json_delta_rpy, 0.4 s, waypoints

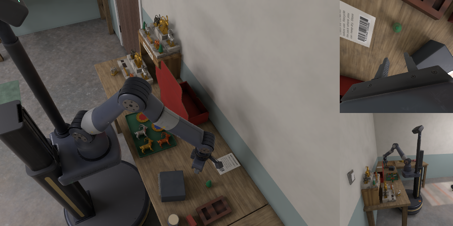R 469 -309 104, 0 1 -100, -76 -65 -1, 43. Base. Camera 122 -691 1147, 27 55 -79, 91 -42 2

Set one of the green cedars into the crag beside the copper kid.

{"arm": {"position": {"x": 27.2, "y": -67.6, "z": -11.6}, "rotation": {"roll": -0.5, "pitch": -0.4, "yaw": 1.1}}, "base": {"forward": -0.1, "left": -0.1, "turn_left": 0.0}}
